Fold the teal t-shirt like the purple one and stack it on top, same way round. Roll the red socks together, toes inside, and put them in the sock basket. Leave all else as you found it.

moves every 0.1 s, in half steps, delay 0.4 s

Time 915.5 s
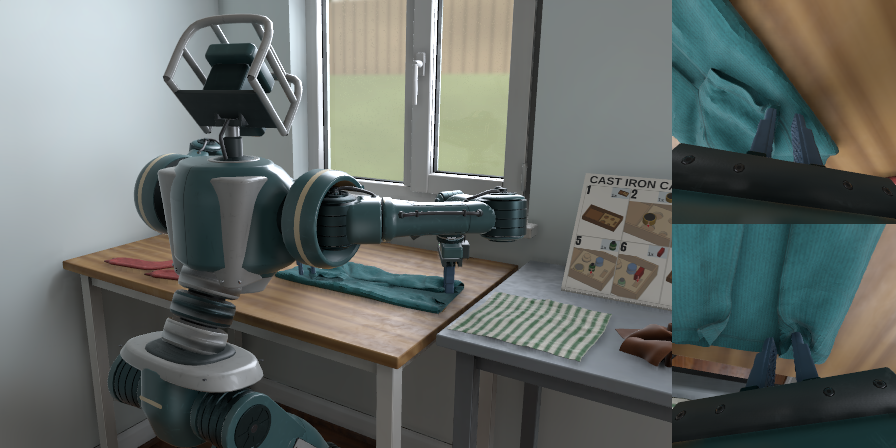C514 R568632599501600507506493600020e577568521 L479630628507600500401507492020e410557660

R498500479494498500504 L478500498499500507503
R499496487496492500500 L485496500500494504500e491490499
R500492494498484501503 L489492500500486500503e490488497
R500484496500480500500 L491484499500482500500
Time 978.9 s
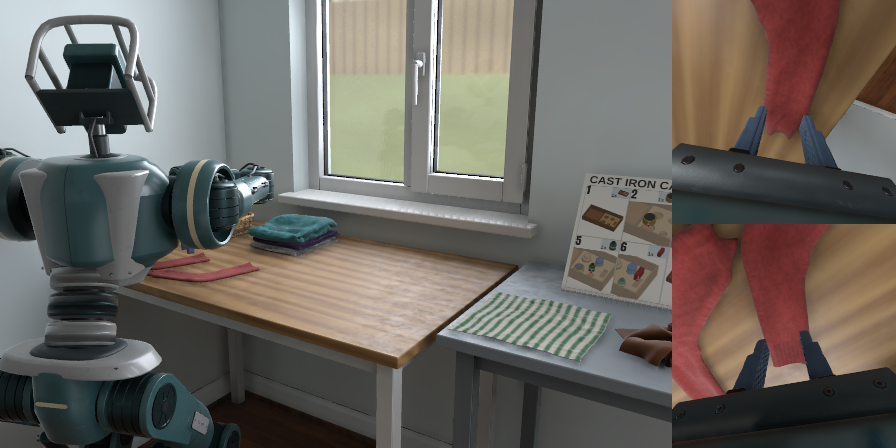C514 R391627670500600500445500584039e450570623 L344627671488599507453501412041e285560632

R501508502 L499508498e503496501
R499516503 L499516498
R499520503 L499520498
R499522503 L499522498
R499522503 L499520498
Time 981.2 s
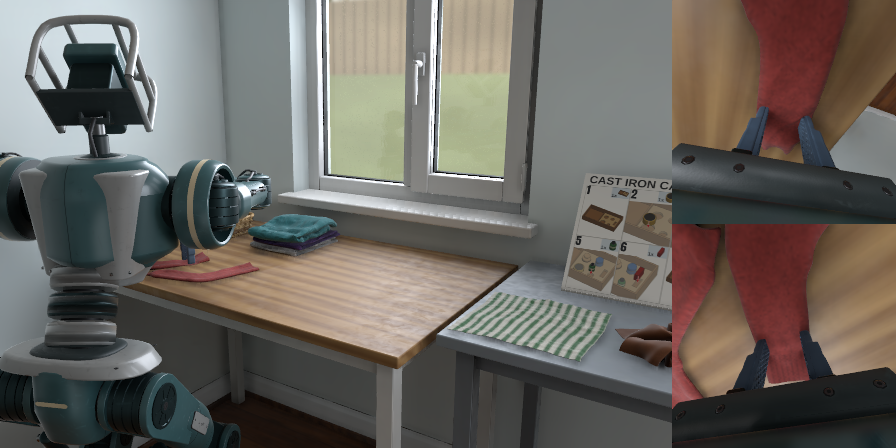C514 R391635671500600501445500583039e448574623 L343635670488599507453500412038e286563633

R500506500500500500495 L498506501500500500495
hold
hold
hold
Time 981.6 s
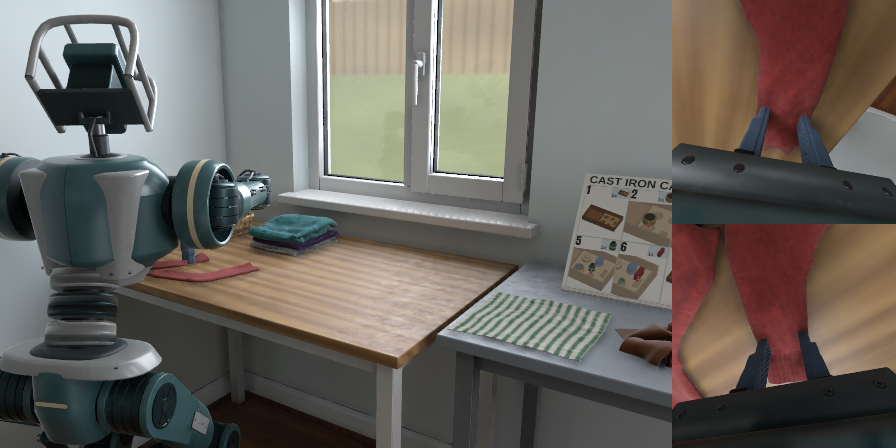C514 R391635671500600501445500583035e448574623 L343635670488599507453500412035e286563633

R500506500500500500494 L499506503500500500494
hold
L500506500
hold
R500506500498500501495 L500506500498500501495
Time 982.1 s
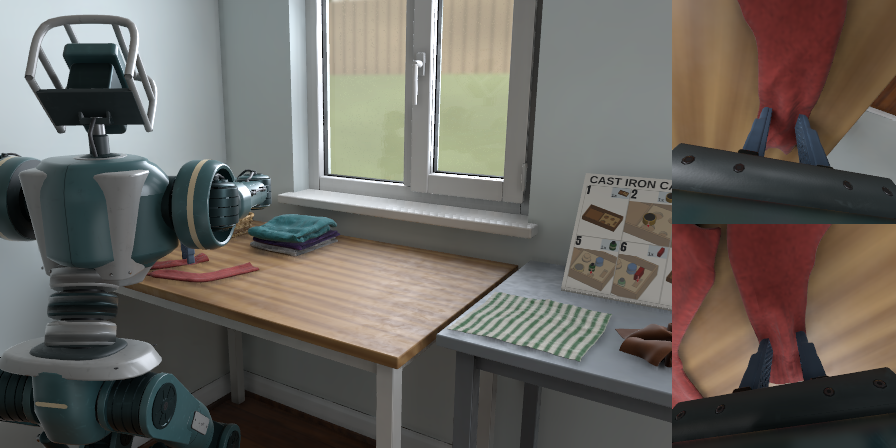C514 R391635671500600501445500583026e448574623 L343636670488599507453500412026e286563633

hold
L498506501500500500500
hold
R500504500500500500495 L500506500500500500495
R500506500
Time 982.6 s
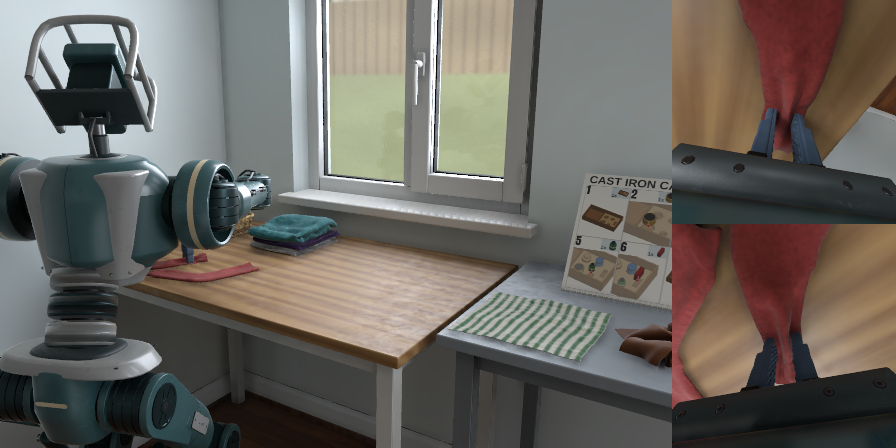C514 R391635671500600500445500583019e448574623 L343636670488599506453500412019e286563633

hold
hold
R500506500500500500495 L498506501500500500495
hold
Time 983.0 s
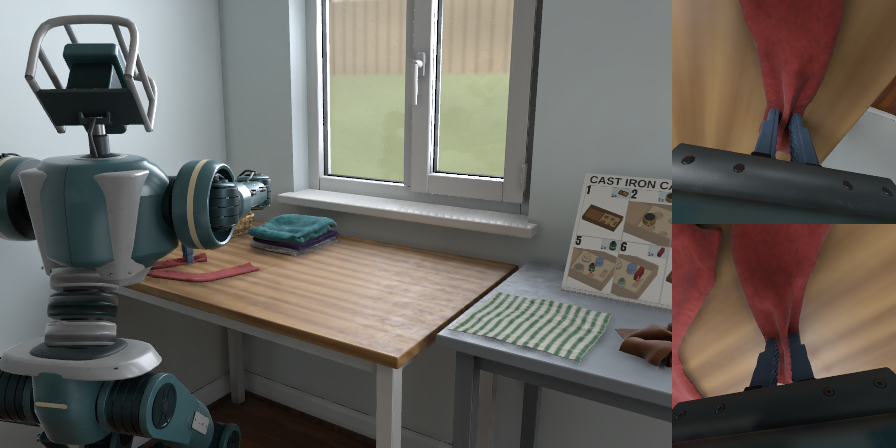C514 R391635671500600500445500583014e448574623 L343636670488599507453500412014e286563633

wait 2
R501506502500500500495 L498506501499500503495
R501506502500500500495 L498506501499500503495
L499506498500500500500
hold
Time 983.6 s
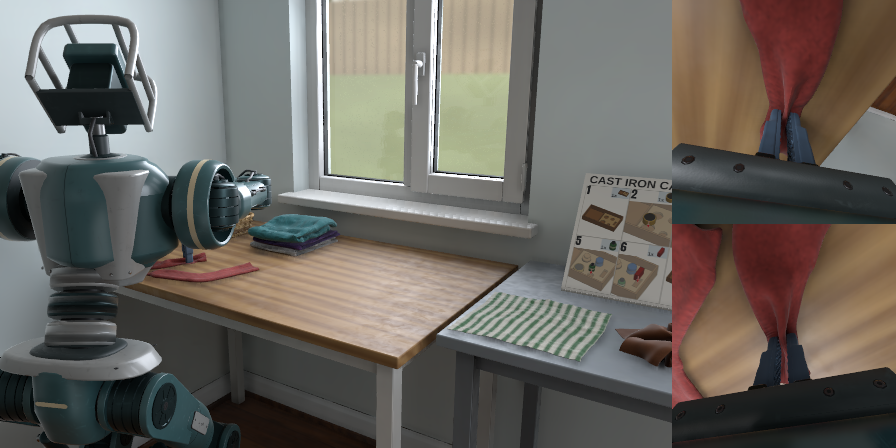C514 R391635671500600500445500583009e448574623 L343636670488599507453500412009e286563633

hold
R502506499500500500490 L498506501498500501490
hold
hold
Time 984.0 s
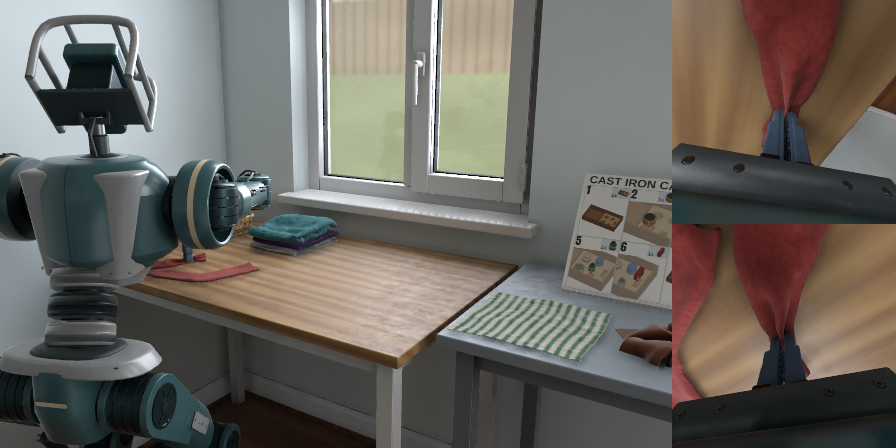C514 R391635671500600501445500583004e448574623 L343635670488599507452500412003e286563633

hold
hold
hold
hold
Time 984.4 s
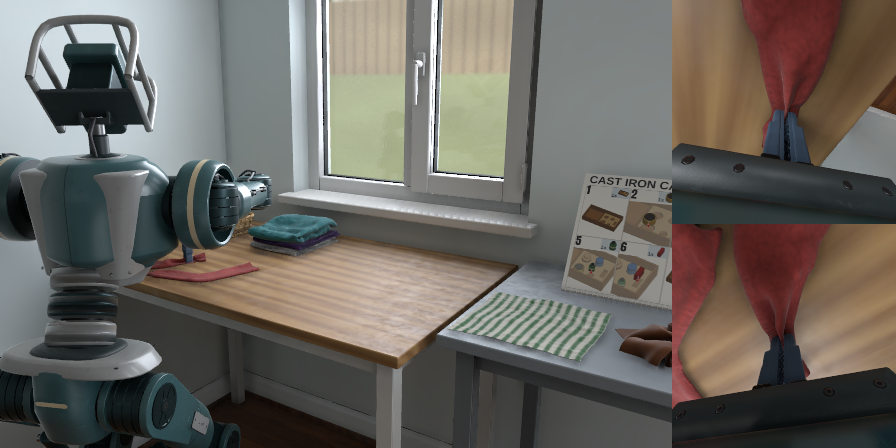C514 R391635671500600501445499583003e449575623 L343636670488599506452500412003e286563633

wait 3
R500496500 L499496498
R502484499 L499484498
R502474499500502500500 L500474500
R502470499 L502468499500498500500
R504470498 L501470497
R504472498497500499500 L503472497
R506478498 L505476496
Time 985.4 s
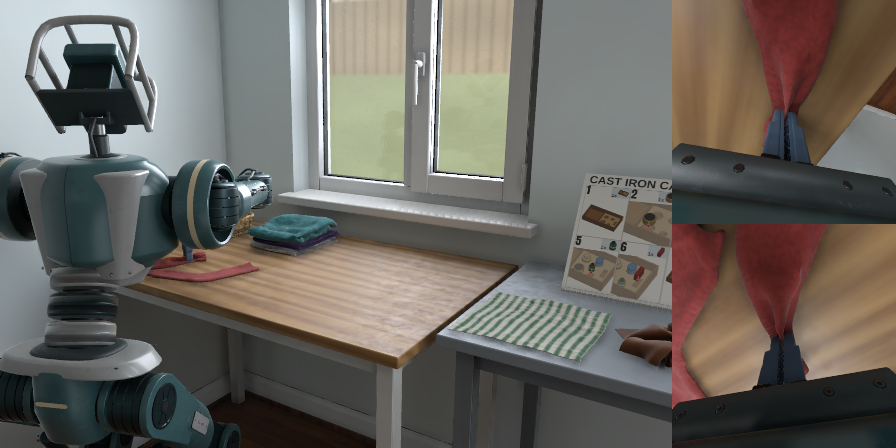C514 R391633671500600501445500583003e449574623 L343633670488599506452500412003e286563633

R507482495 L508482494501498502500
R514484492500498500500 L513484490
R523484486 L521486483500496500500
R531486481500496500500 L531488476
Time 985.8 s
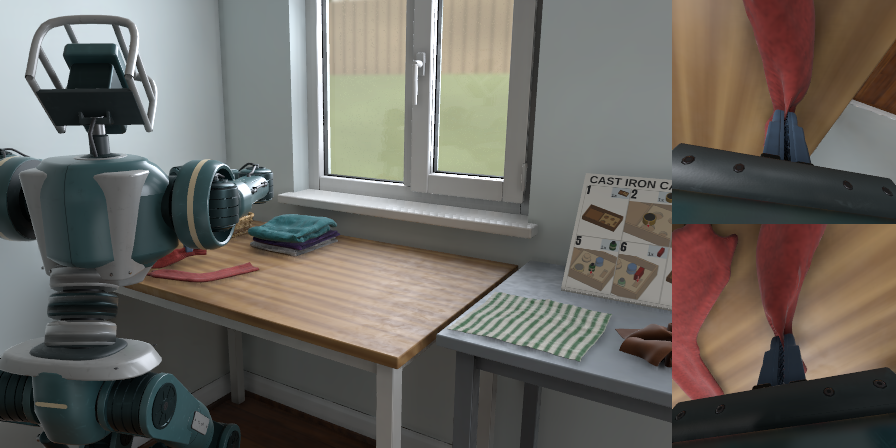C514 R391627670500600500445501584003e450570623 L344627669488599506453500412003e285560632

R538488476 L538488471500496500500
R543490474500496500500 L543490467
R545490473 L546492464500496500500e532488515
R544492471500496500500 L546494464e537486515
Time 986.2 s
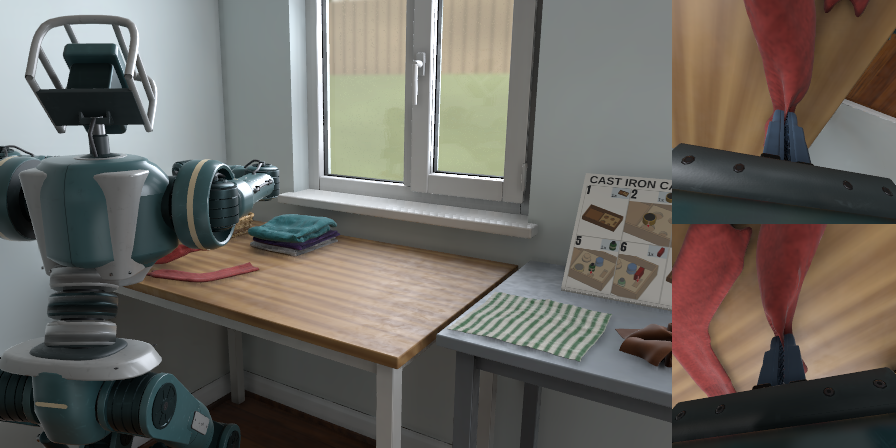C514 R395623668500600500444500583003e454568623 L348623666487599506455500411003e287559633

R544496471 L546496464498496501500
R541498474497496499500 L541498468
R538500478 L538500471499496498500
R537502479500498500500 L536502472
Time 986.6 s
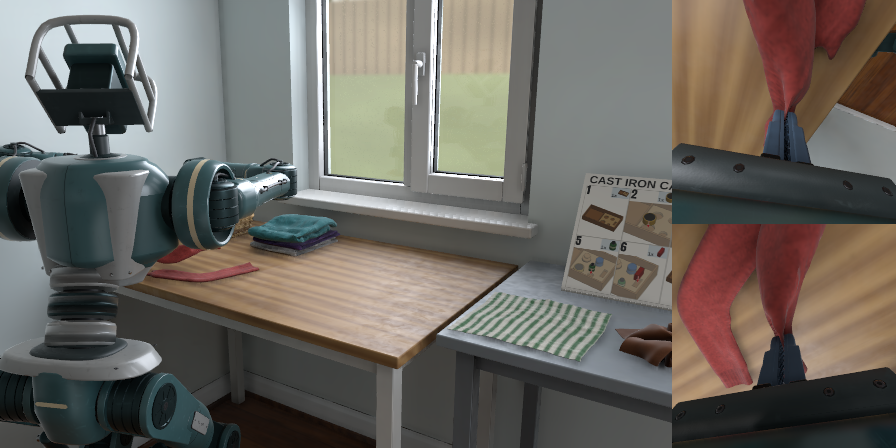C514 R405621662500600500442500581003e465567620 L358621659487599506457500409003e292557636

R536504477500496500500 L536504472500498500500
R534506477 L534506473
R533506480500498500500 L531506476500496500500
R531506481500498500500 L530506477
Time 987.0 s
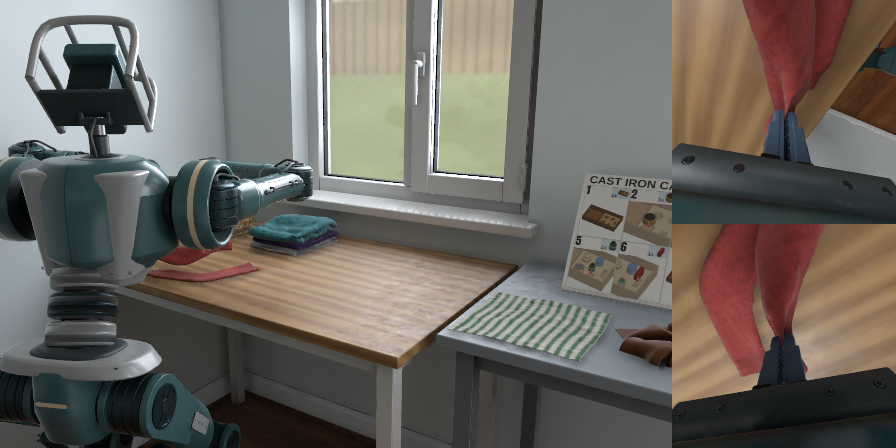C514 R414620656500600500440501580003e475567615 L367621652487599506460500408003e300556639

R529508482 L530508477
R525508483499496498500 L528508478500498500500
R524508486 L525508481
R524508486500498500500 L524508484500498500500
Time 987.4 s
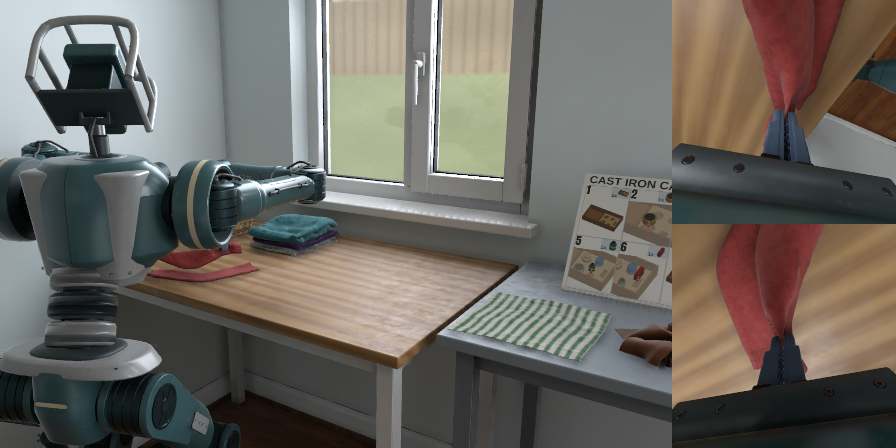C514 R421621652500600500438500579003e483568611 L374622647487599506462500408003e307556641

R521508487 L520508485
R511506491 L511506491500498500500e512496502
L503502497
hold
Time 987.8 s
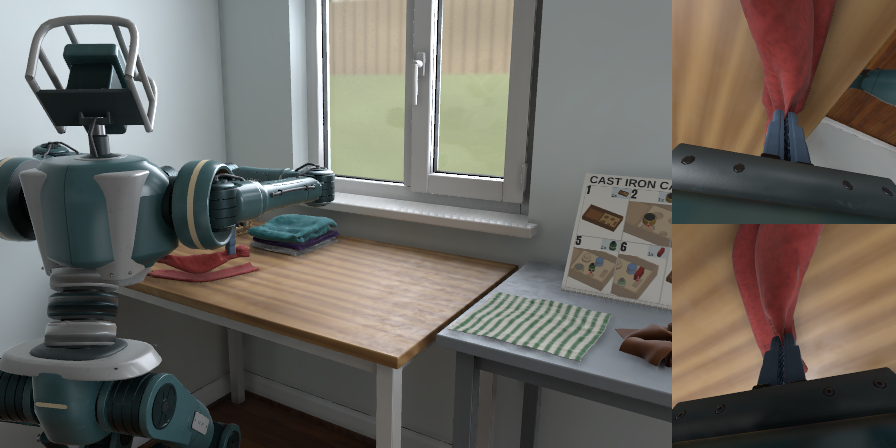C514 R427623648501600500437501578003e488569606 L380623642487599506463500407003e313557643

hold
hold
hold
R501498502
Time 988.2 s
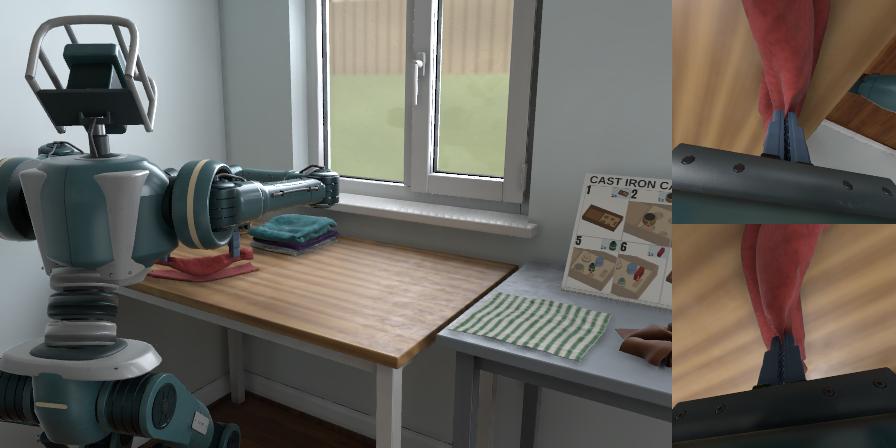C514 R429624646500600500437500577003e491569604 L382624640487599506463500407003e316557643

L499500503
R501500502
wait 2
R501500493 L501502491
R501502487500498500500 L502502484
R502504484 L504502483498500501500
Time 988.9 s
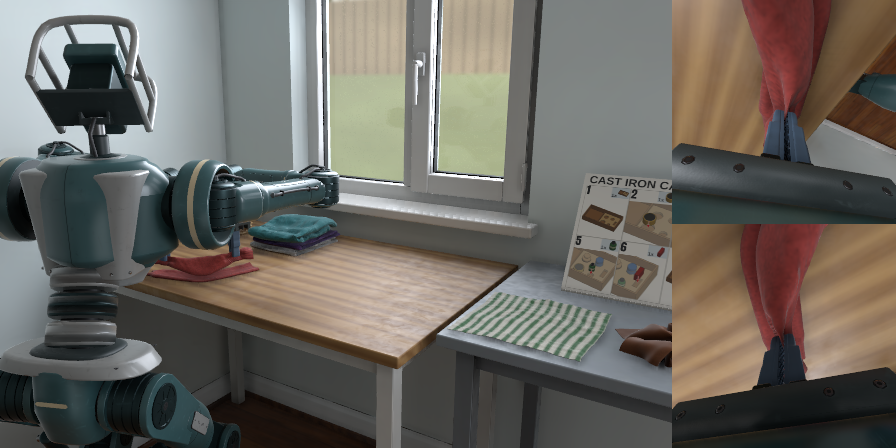C514 R429624647500600500437500577003e491569604 L382624641487599506463500407003e316557643

R502504488 L503502486497500499500
R501506493 L501504491
R500506496 L500506494
R501508497 L499508498
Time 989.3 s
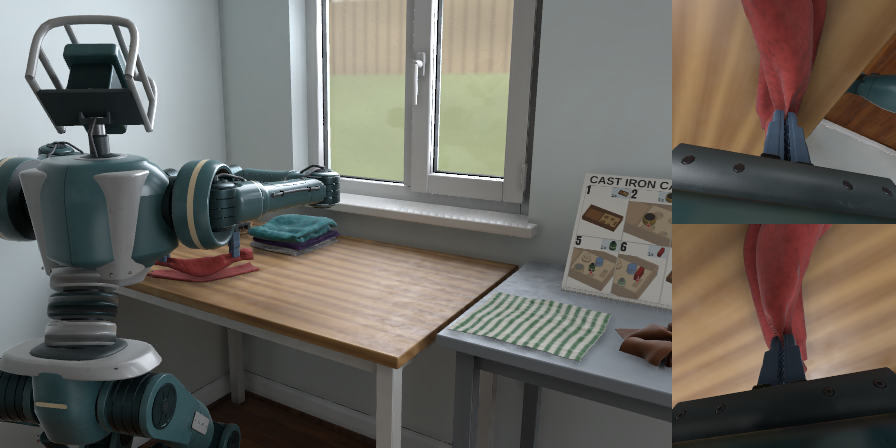C514 R429624645500600500436500577003e492569604 L383625639487599506464500407003e317557643

R501512502 L501510502
R500514504 L500514504
R500516504 L500516504
R500516504 L498516505
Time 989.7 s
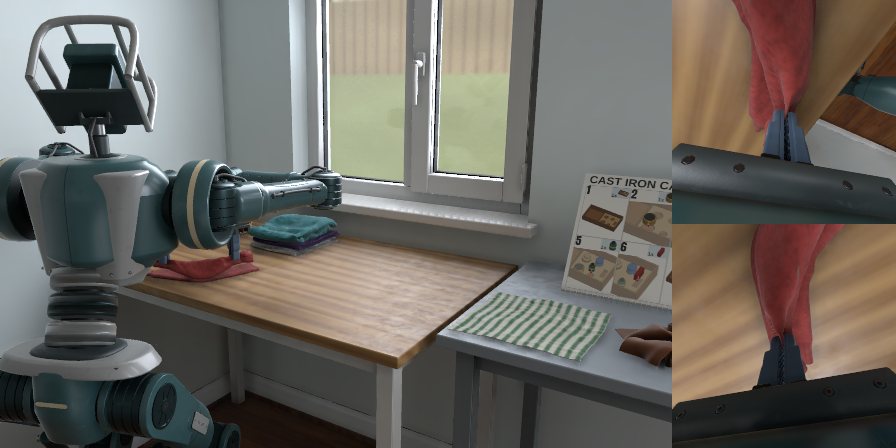C514 R429625643500600500436500577003e493570603 L383626637487599505463500407003e317558643

R498514505 L500514506
R499514507 L500514506
R499514507500498500500 L498514505
R499512507 L499512507
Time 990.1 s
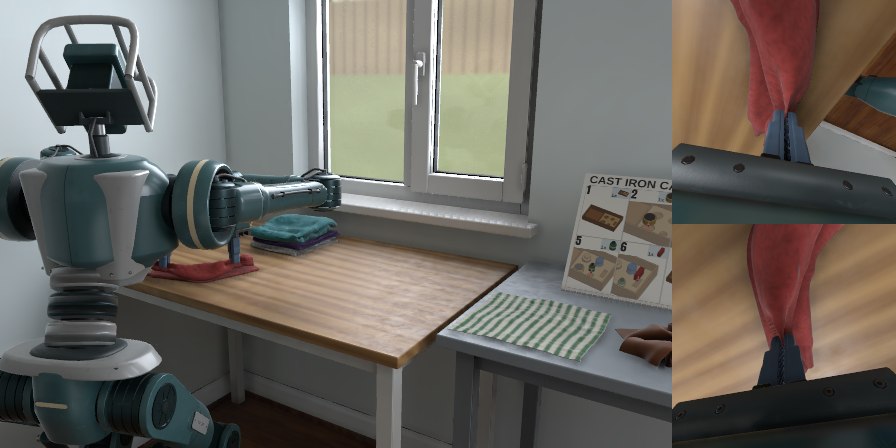C514 R430628644500600500436500577003e492571603 L383628637487599504463499407003e317559644

R500510506 L499510509
R500510504 L499508507
R500506504 L499506503
L500504500
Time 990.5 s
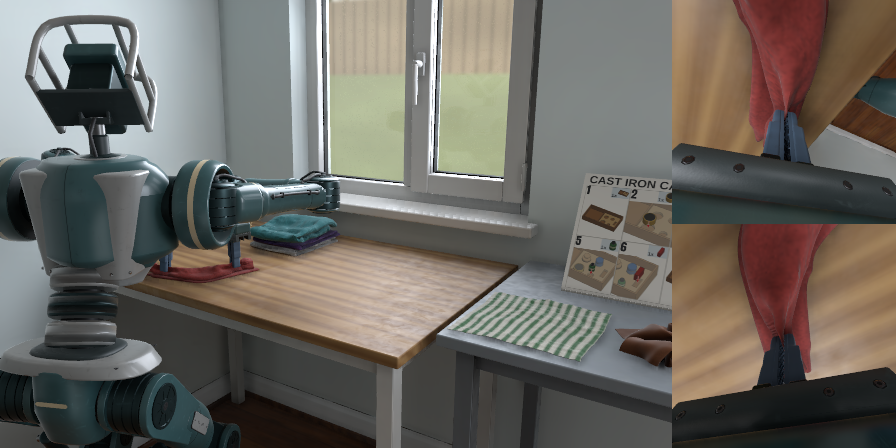C514 R429631645500600500436500577003e491573604 L383632639487599504463499407003e317561644

R501500502
hold
hold
hold
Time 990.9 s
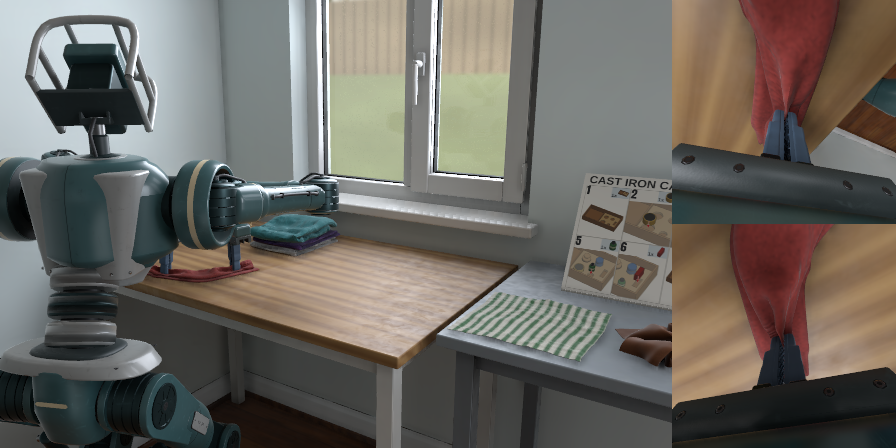C514 R429633646500600500436500576003e491574604 L382633640487599505463500407003e317562644

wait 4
R500502500500500500510 L500500500500500500510
R500504500500502500513 L501502502502502499513
hold
L498502501500500500500
hold
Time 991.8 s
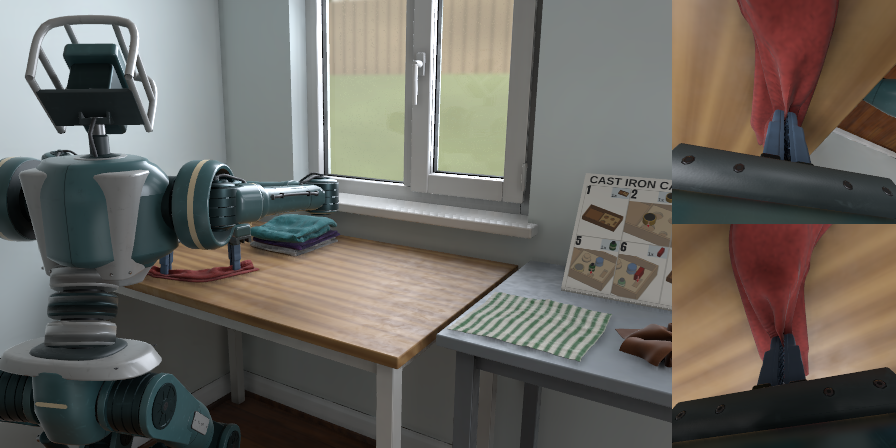C514 R429634647500600500436500577009e491574604 L383634640487599505463500407006e317562644

L500500500
hold
hold
hold
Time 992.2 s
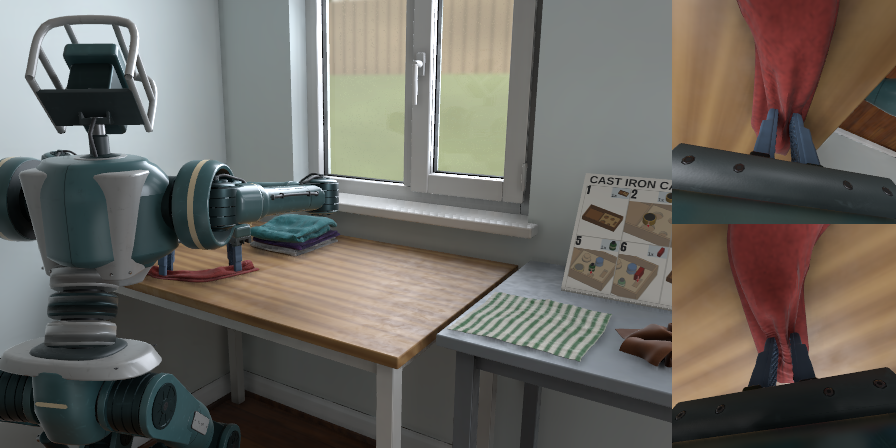C514 R429634647500600500436500577016e491574604 L382634640487599505463500407016e317563644

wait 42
R500502500500500500507 L500500500500500500507
hold
hold
hold
hold
hold
hold
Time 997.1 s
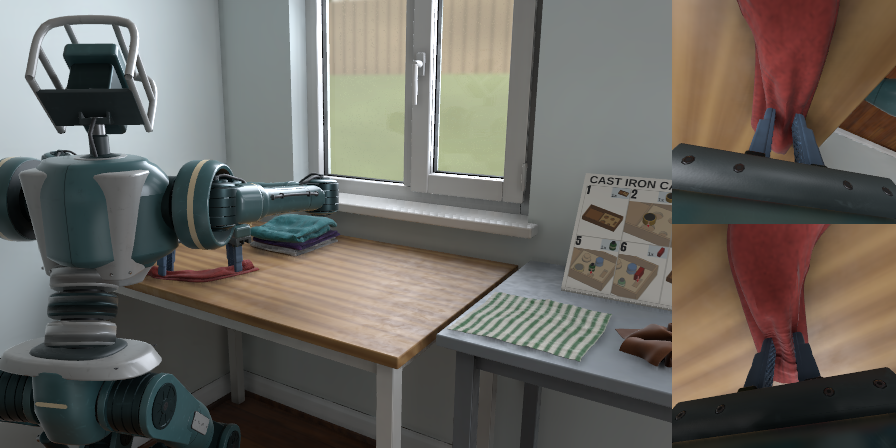C514 R429634647500600500436500577023e491574604 L383634640487599505463500407023e317562644

hold
hold
hold
hold
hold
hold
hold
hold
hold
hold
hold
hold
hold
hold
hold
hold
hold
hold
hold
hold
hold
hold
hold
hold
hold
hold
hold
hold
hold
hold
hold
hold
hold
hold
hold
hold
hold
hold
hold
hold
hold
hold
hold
R500500500500500500507 L500502500500500500507
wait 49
R500500500500500500507 L500500500500500500507
hold
R500502500
hold
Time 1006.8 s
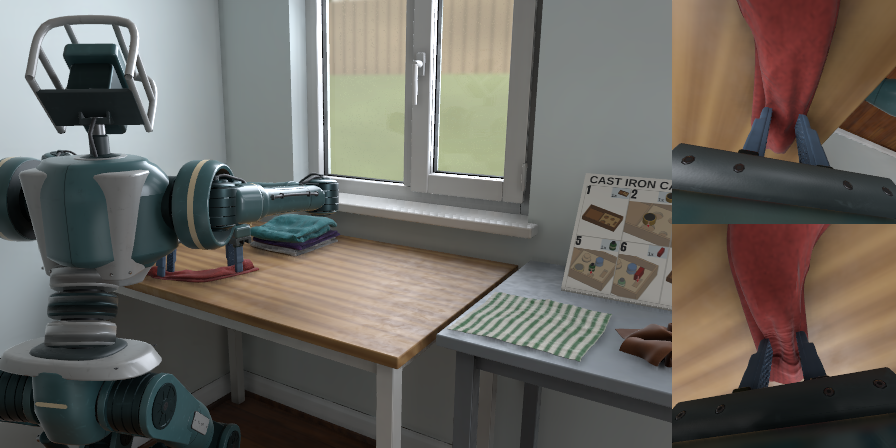C514 R429634647500600500436500577030e491574604 L383634640487599505463500407030e317563644

hold
hold
hold
hold
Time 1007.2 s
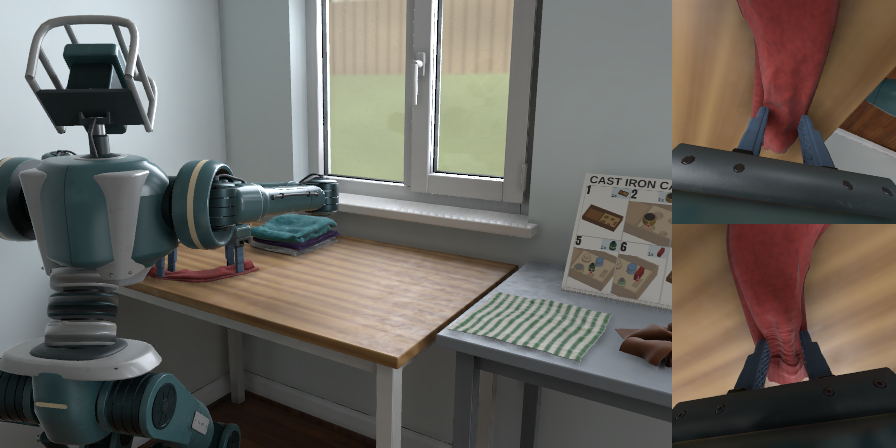C514 R429634647500600500436500577037e491574604 L383634640487599505463500407037e317563644

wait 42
R500500500500500500507 L500500500500500500507
hold
hold
hold
hold
hold
hold
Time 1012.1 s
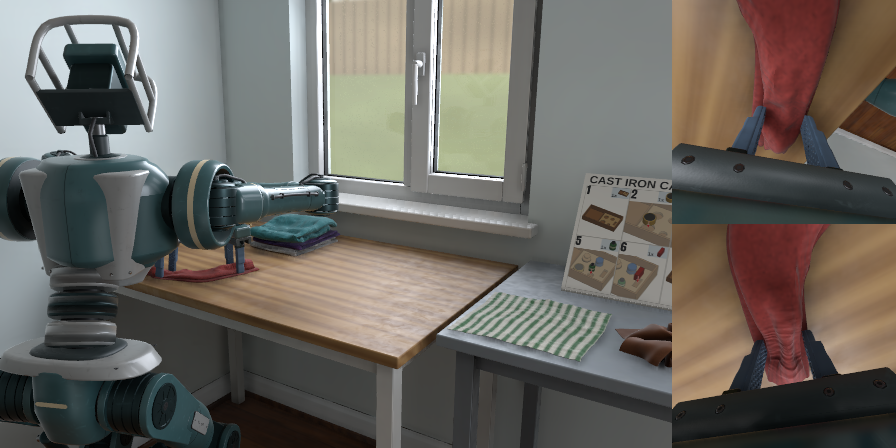C514 R429634647500600500436500577044e491574604 L383634640487599505463500407044e317563644

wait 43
R500498500
R500494500 L500494500
R500488500 L500488500
R500480500 L500480500
R500472500 L500474500500500500503
R500470500 L500470500500500500503
R502470499 L498468501
R504470498 L494472502e492478497
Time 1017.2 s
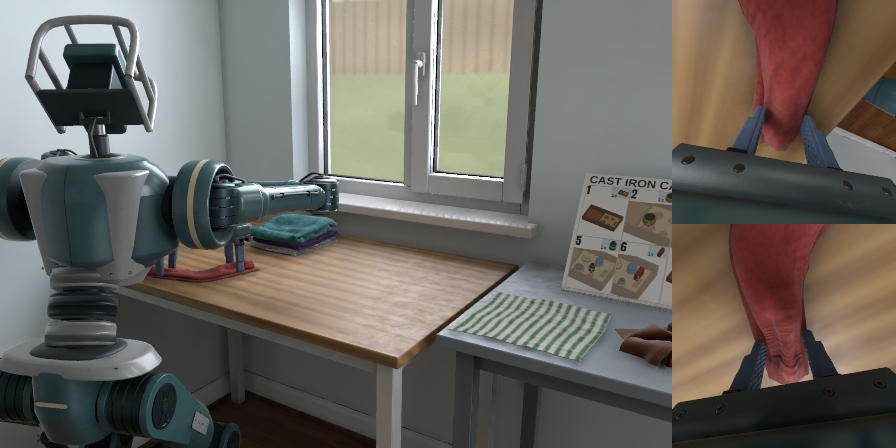C514 R429632647500600500436500577044e491574604 L383632640487599505463500407044e317562644

R507472497 L491474504
R514474497 L483474507
R519474499 L475472512
R524472496 L468472517
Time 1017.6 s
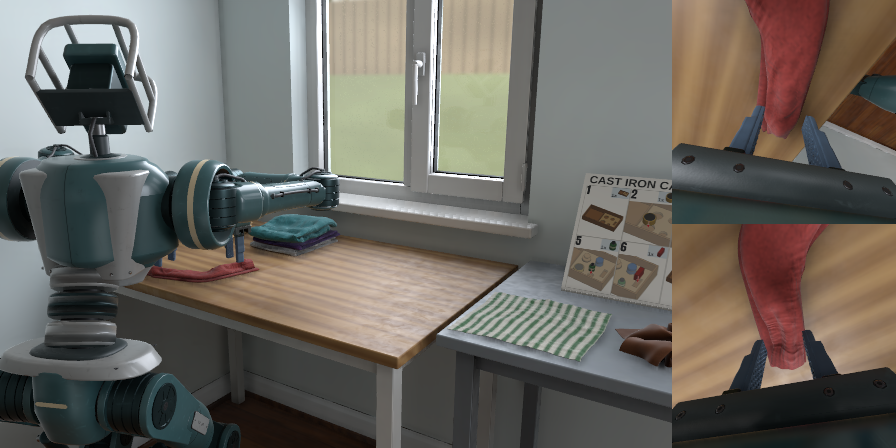C514 R429626647500600500436500577044e491571604 L382626640488599505463500407047e316559643

R531472496 L463472520
R534472495 L457472522
R534472495 L459474521501500502500
R522484495 L475484512
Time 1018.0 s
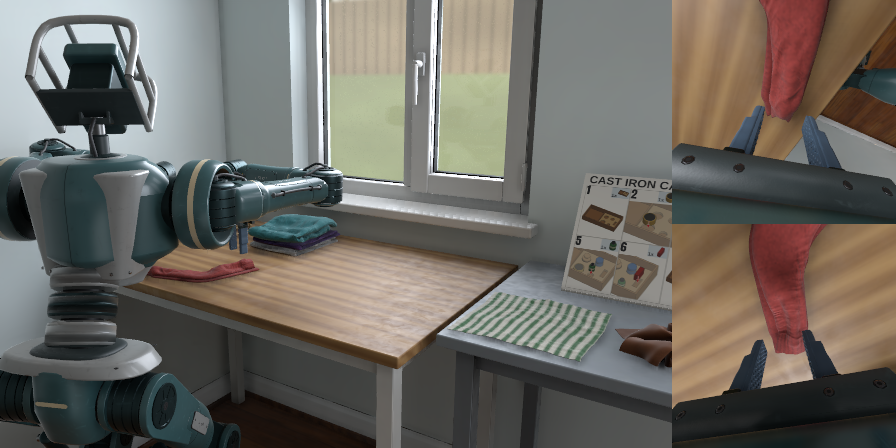C514 R433620646500600500436500577044e493568602 L378619642488599505463500407047e312555642

R506496500 L491494504
hold
R500500500
hold
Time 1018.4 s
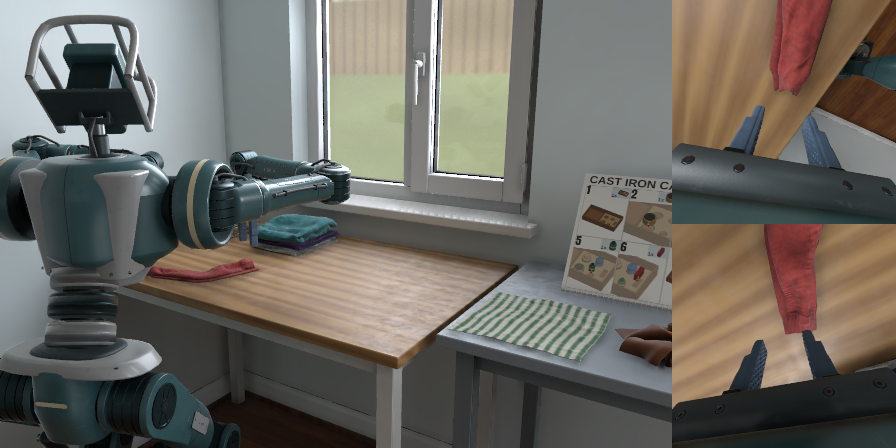C514 R440614645500600500436500577044e498565597 L369614647487599505463500407047e302553639

hold
R492500501500508500500 L491498504
R485500500500518500500 L480496510
R480500499500522500500 L473496513501502502500
R480500499501522502500 L473496513502502504500
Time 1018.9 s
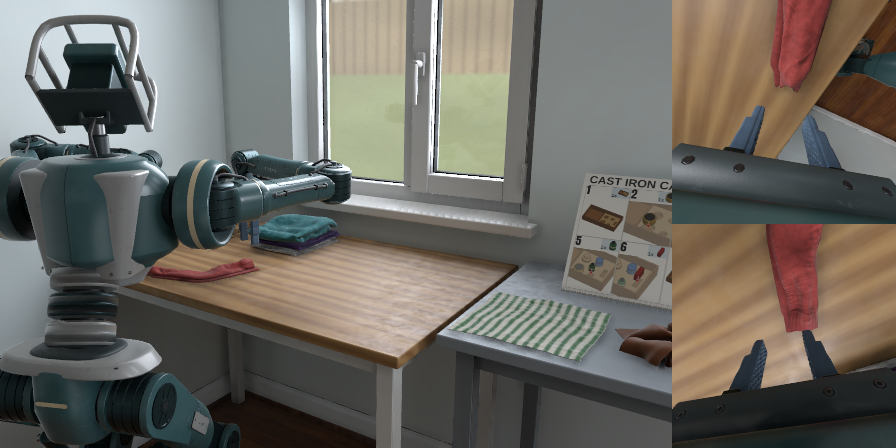C514 R440614645500600500436500577044e498565597 L369613647487599505463500407047e302552639

R481500501501524502500 L470496512
R478500500500526500500e487492512 L469494513501502502500e478492488
R477502501500526500500 L469494515502502504500
R477500501500526500500 L469494515
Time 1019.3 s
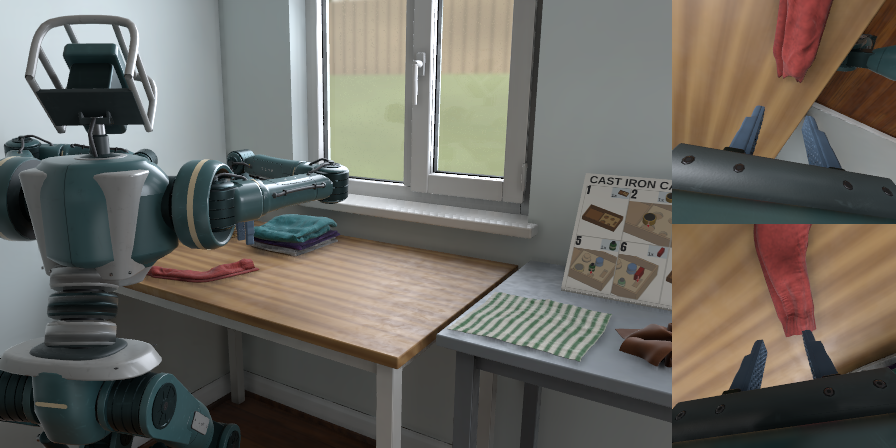C514 R436614645500600500449500586044e496565599 L364613649486599506462500408047e298552637

R476502499500528500500 L467496516501500502500
R474502500500530500500 L467496514502502504500
R474502500500532500500 L467494514
R472502501500532500500 L467494516502502504500
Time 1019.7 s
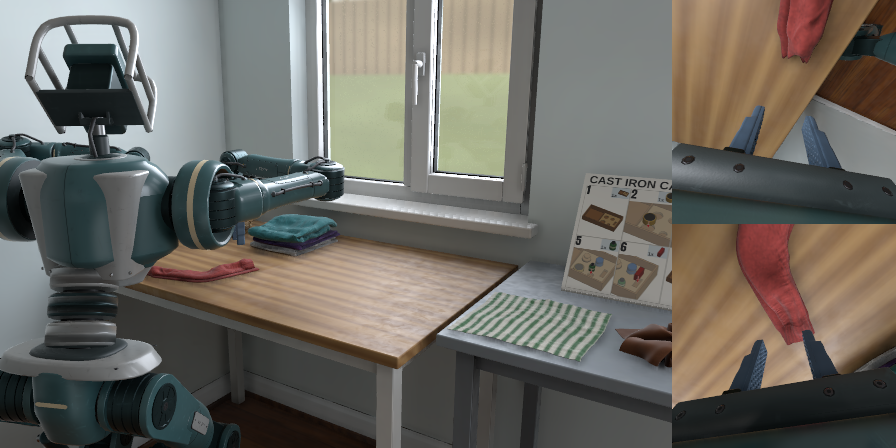C514 R432614645500600500464500593044e494564601 L358611652484598507461500408047e294551636

R472502501500532500500 L467494516502502504500
R471502499501534502497 L471494514502502504500
R470502500501536502500 L473496513502502504500
R470502500500536500500 L475496512502502504500
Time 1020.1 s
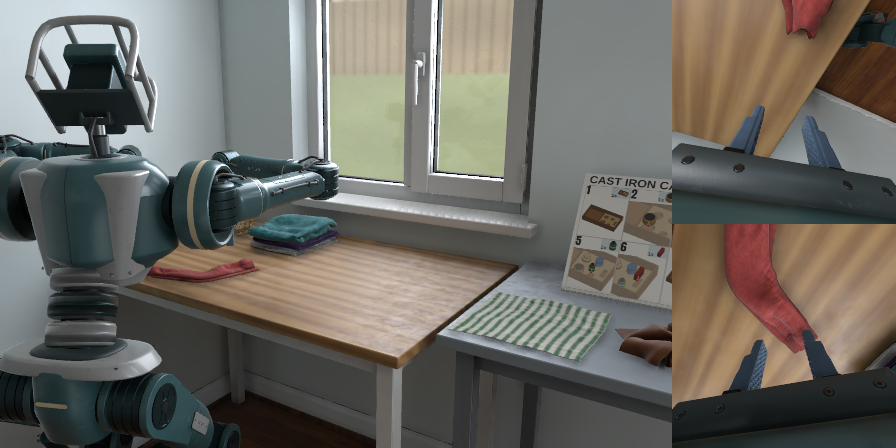C514 R426614645500600500487500599044e490564605 L350610655482598508460500408047e288552633

R470502500500536500500 L477496512503502503500
R468502500500536500500 L480496508503502503500
R468502500500536500500 L483496507502502504500
R468504500500538500500 L488498507502502504500
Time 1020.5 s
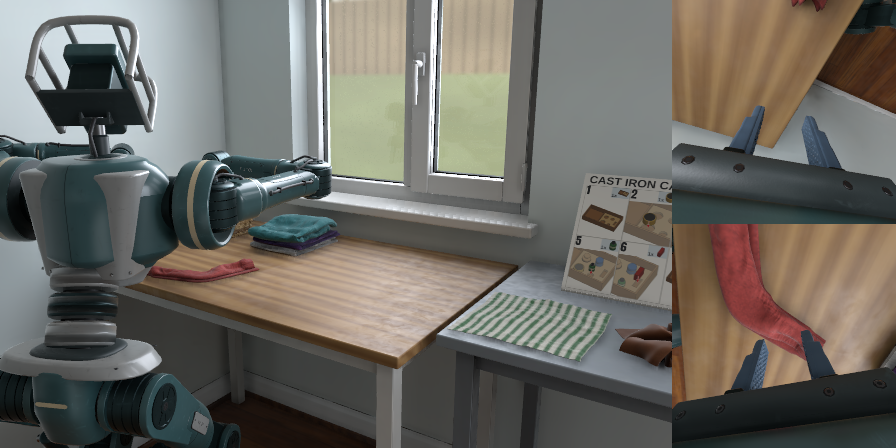C514 R420614645500600500514500599041e486564608 L344609658480598509459500409047e284552630

R468504500501538502500 L492500506
R467504498501538502500 L493500503
R467502498500538500500e475490512 L494500502
R467504498500538500497e471492514 L494500502501500502500e499492498
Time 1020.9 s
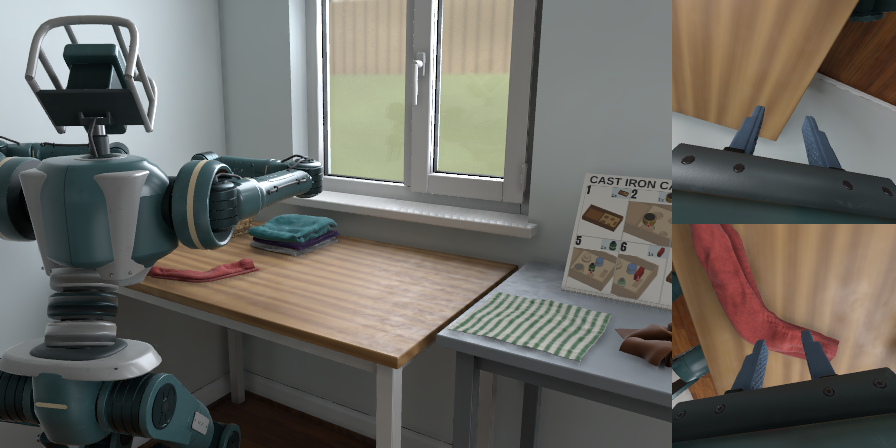C514 R412615645500600500545500589041e480564613 L339608660477597511457500410047e282552629

R468504500499538498500 L494498502
R468504500501536497500 L497498503
R469508498501536497500 L496502502
R470506500501536497500 L496498502
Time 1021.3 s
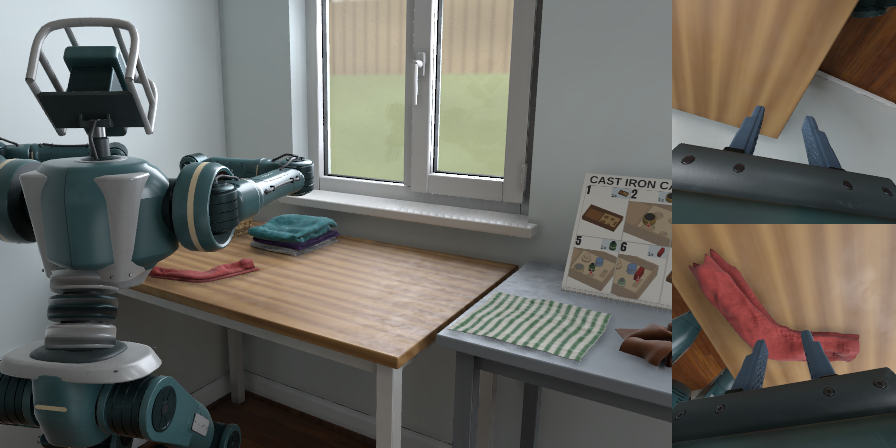C514 R406616645500600500566500575041e475564615 L338609661477597511457500410047e281553628

R470508500501536497500 L496498502
R470508500501536497500
R469510498502534499500 L496500502
R470510500502534499497
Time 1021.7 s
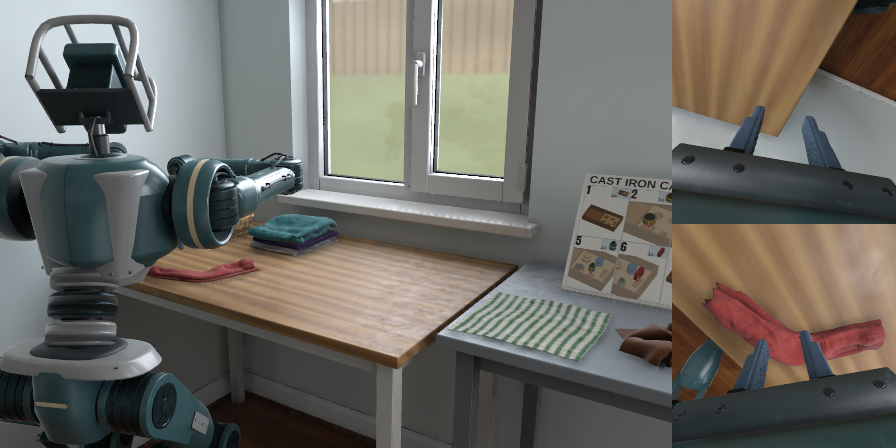C514 R398617645502600500586498551038e467563619 L337608661476596512457500410047e281551628

R471510499499532498497 L498500501
R473510498499532498500 L499500503
R473510498501532497500 L499500503501500502500
R474510500501530497500 L498500501
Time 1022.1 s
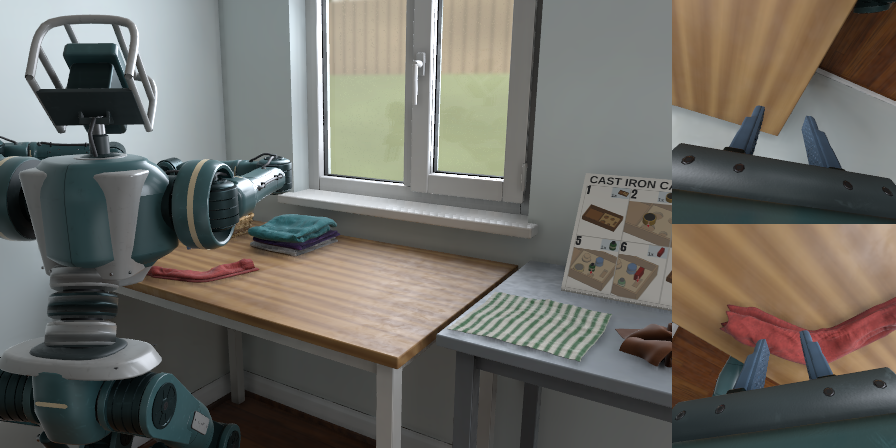C514 R392619644504600500596496529038e462564621 L336608662476596512457500410047e280551627

R473510498500528500500
R476510499500528500500 L498500501
R476508499501526497500
R478508498501524497500
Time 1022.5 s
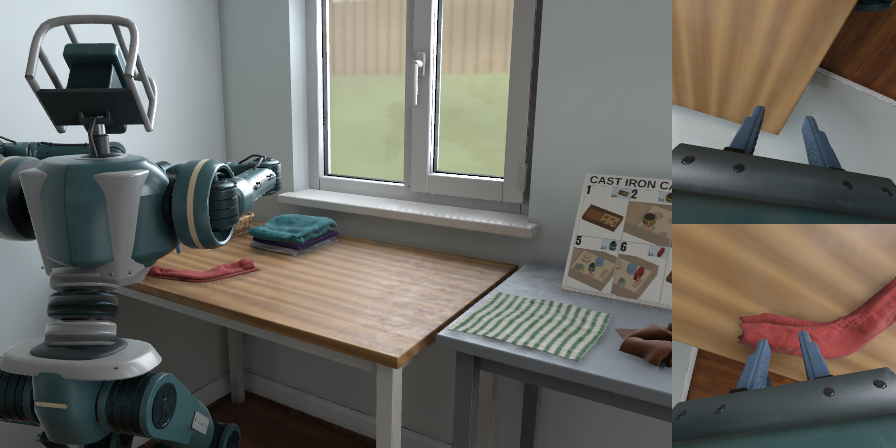C514 R385621644506600499600494504035e455565622 L336608662476596512457500410047e280551627

R480510498501524497500 L498500501
R480510499500522500500
R480508499500520500500
R482506499500520500500
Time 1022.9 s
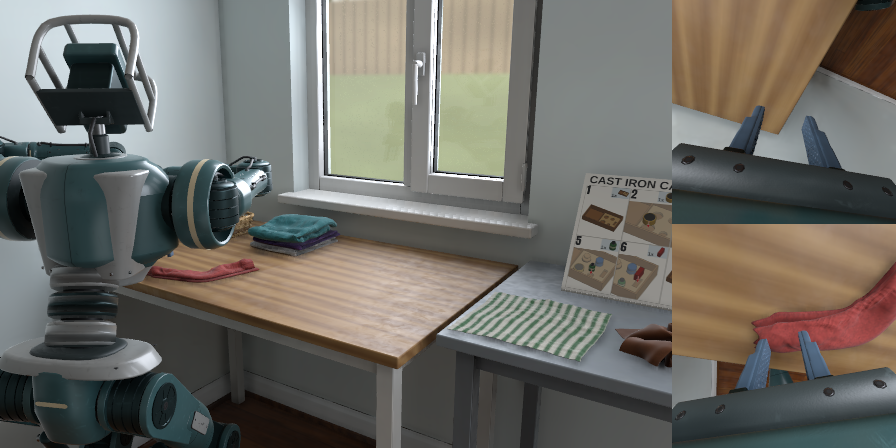C514 R380623644507600498598493484035e449566623 L336608662475596512457500410047e280551627

R491504499
hold
R500500500500500500500
hold
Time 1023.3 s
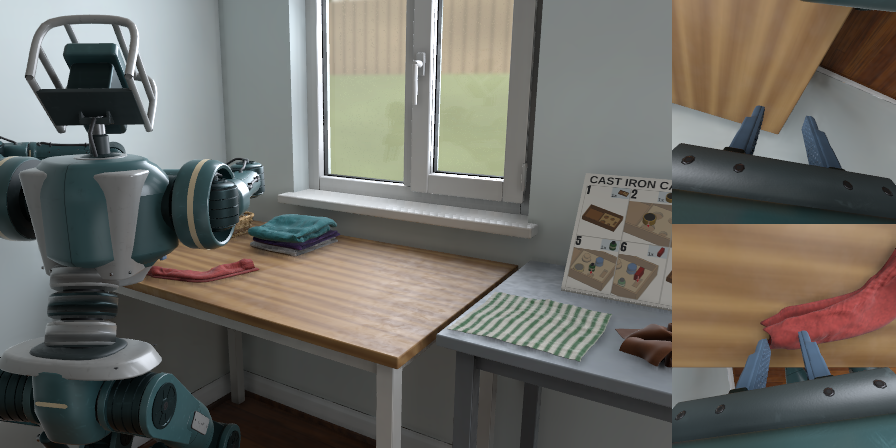C514 R375625644507600497593492465035e443567624 L336608662475596512457500410047e280551627

hold
R500506500
R500514500
R500518500501500497500
R500520500
R500520500
R500520500
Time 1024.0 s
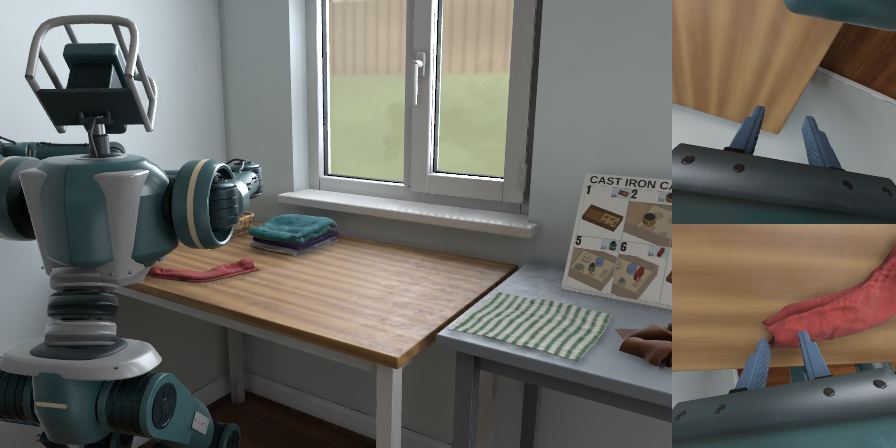C514 R375626644507600497593492464035e443568624 L336608662475596512457500410047e280551627

R500518500
R500516500
hold
R500502500500500500497
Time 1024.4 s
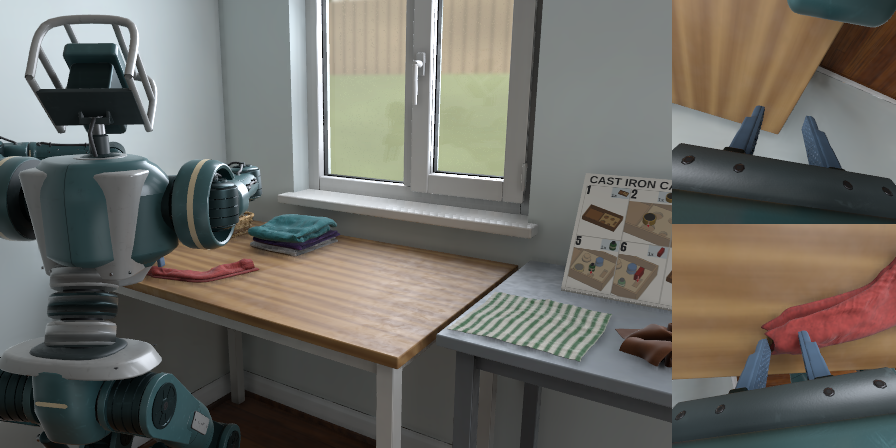C514 R375631644509600497593491464035e442570624 L336608662475596512457500410047e280551627

hold
hold
hold
hold
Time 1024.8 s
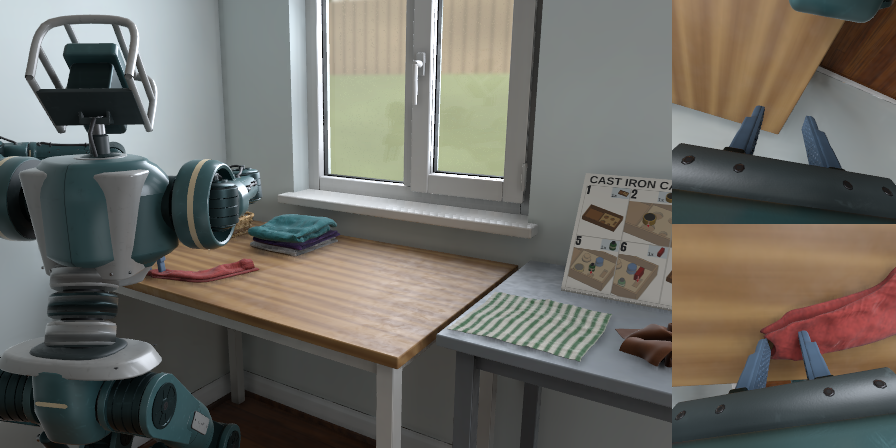C514 R375634644508600497593491464035e442571624 L336608662475596512457500410047e280551627

R500502500
R500504500
R500506500
R500506500
R500506500
R500506500
R502506499500500500496
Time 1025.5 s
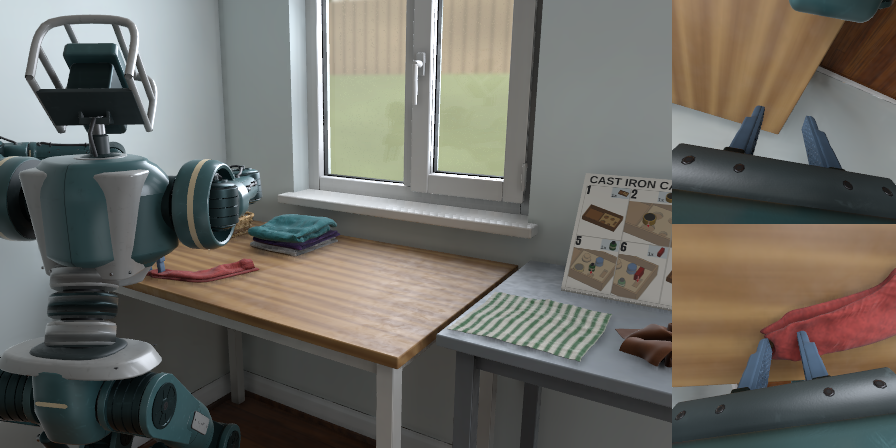C514 R375634644508600497593491464032e442571624 L336608662475596512457500410047e280551627

R504506498
R504506498500500500494
R504504498
R506504498500500500495
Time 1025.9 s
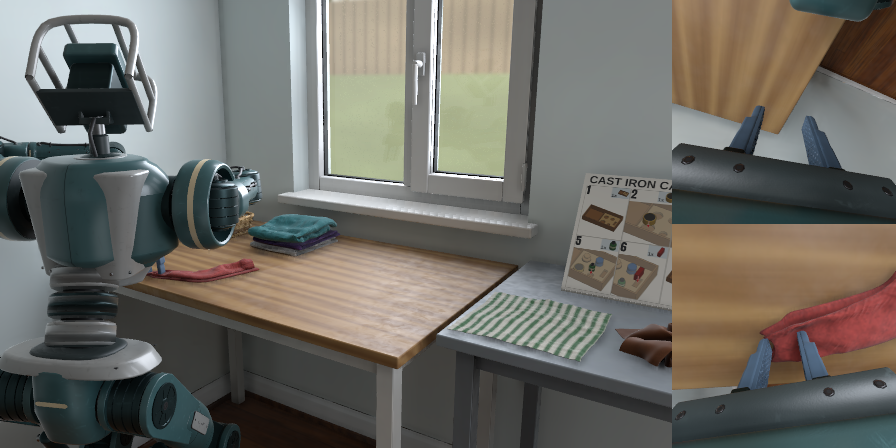C514 R375635644508600497593491464032e442572624 L336608662475596512457500410047e280551627

hold
R504504500500500500495
R506504500
R506506498500500500496
